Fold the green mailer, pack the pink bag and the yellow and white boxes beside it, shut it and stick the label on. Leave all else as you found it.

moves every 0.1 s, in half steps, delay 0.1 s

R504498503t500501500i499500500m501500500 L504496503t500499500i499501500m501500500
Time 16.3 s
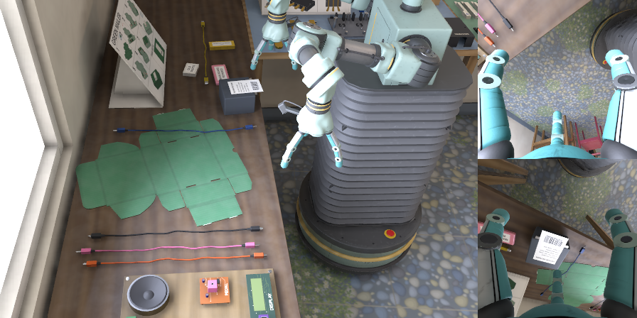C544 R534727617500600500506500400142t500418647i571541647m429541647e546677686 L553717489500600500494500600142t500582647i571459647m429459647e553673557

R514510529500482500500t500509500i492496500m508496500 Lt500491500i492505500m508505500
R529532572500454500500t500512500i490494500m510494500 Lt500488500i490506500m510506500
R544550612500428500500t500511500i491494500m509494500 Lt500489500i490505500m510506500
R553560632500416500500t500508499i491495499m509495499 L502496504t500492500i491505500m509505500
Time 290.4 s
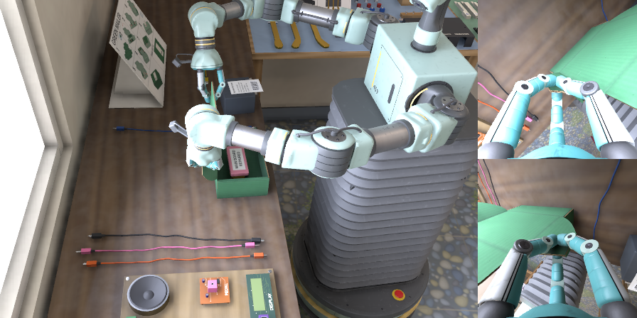C544 R483725556509589455549535580000t500494646i506503646m491506646e531681629 L485725485496589545494455589001t500504646i506495646m489493646e557675442

R512498501502520490500 L537496485504442471500t500488493
R512496501502520490500 L540496490504438470500i485510489
R512496501503520492500 L540496495504434465500t500487492i483511488m515510490
R512496501502518490500 L539496499504430465500t500486492i482511487m516510490
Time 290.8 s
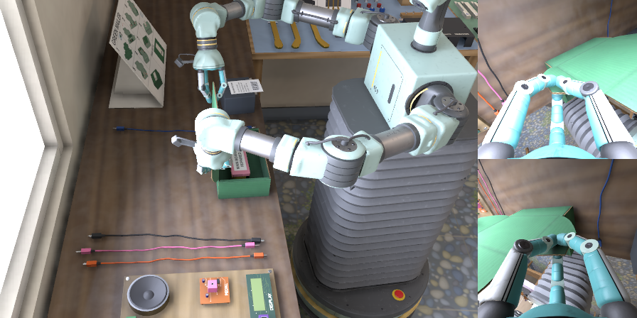C544 R485725556509589455560531574000t500494646i506502646m491506646e531682630 L490725483496589545457457580000t500504646i506496646m490494645e562675436

R512496501502518490500 L539496504505428464500e519496475
R511498499502520490500 L539496508505430464500
R511498499502518490500 L536496512504434465500
R510498498501514493500 L525496511502454475500m515512489
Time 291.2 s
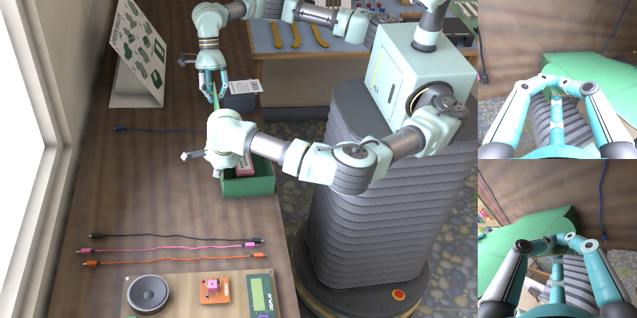C544 R486725556509589455569527567000t500494646i507502646m492507645e532682631 L496725483495589545422469554000t500504646i507496646m491492646e566674431

Rm516488489 L513496509
Ri481491487
Rm515487489 L503496505502498499500
hold
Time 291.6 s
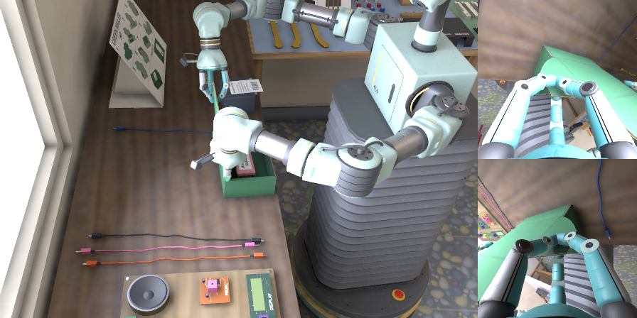C544 R487725556509589455573525564000t500494646i507502646m492507646e532682631 L498725484496589544412476541000t500503645i507496646m491492646e567673430

hold
hold
hold
R504496498
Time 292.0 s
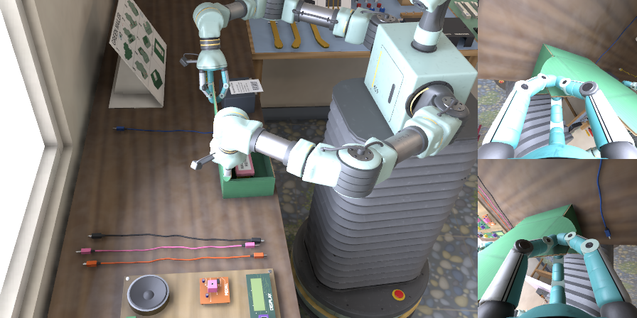C544 R487725556509589455573525564000t500494646i507502646m492507646e532682631 L498725484495589545412475540000t500503645i507495646m491493646e567673430

R504496498500500500500 L504496505
R511496495502514495500 L511496508502488495500
R519496493503530488500 L518496514502470486500
R526498490504546480500 L525496519504454480500
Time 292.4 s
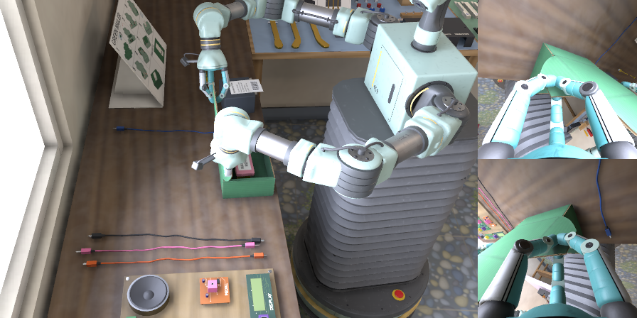C544 R487725556509589455578522559000t500494646i507502646m492507646e532682632 L499725484495589545409478534000t500503645i506495646m490493646e567674429

R532498487504556476500 L527498525504444476500
R534500482503566474500 L530498530505434473500m516511489
R538500478503574472500 L530500537507426472500
R543504473499582474500 L534504544509418476500m518511488
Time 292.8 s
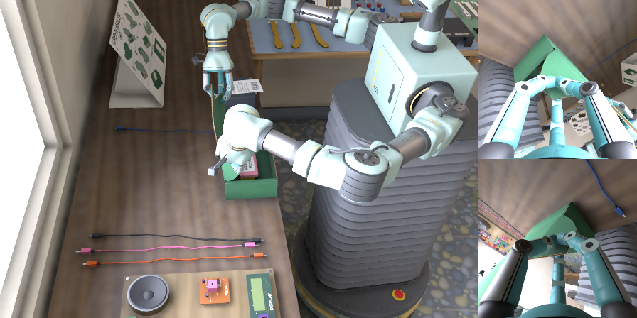C544 R492725554505589455596508527000t500494646i508502646m493507645e533684635 L503725488491589544400491497001t500503645i505494646m488492647e570674426

R548510471495590476500 L538510548512412479500
R549518468491592480500m514486489 L541518549515412484500
R547524469488590484500 L538522548517414490500
R545530473485576492500m514485489 L534526544518426496500
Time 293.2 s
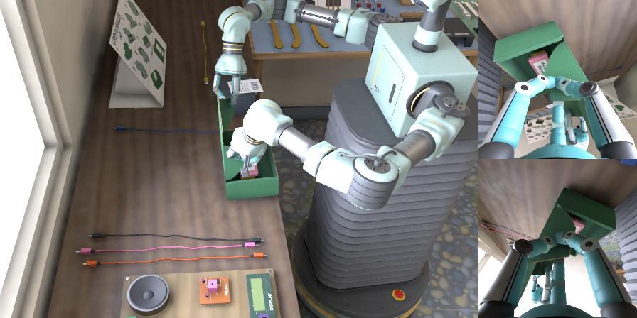C544 R499726550491588453597497476001t500494646i508499645m493508645e536688640 L509727494477588542415502448002t500502645i505493646m485494648e574675422

R542536481486556498500 L533530538515446504500e517518483
R539540489488534508500 L533536529511466510500
R538544496490518516500i480494488m514483488 L535540519505484520500
R535546499493504523500 L533542513500496524500
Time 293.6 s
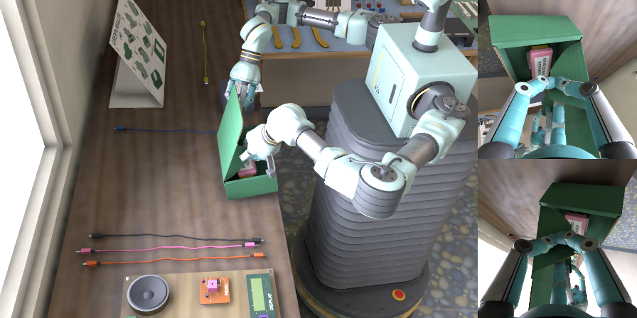C544 R505731548475583451587498452001t500493646i508499645m493510646e538695643 L514732499462584539431503428002t500502645i504493646m485495647e578678419

R534546502495498527500 L530542508496504529500
R530544504497492528500 L529540504493508528500
R525540506500488529500 L523538502491512528500
R519534507504484527500 L517530499488516526500
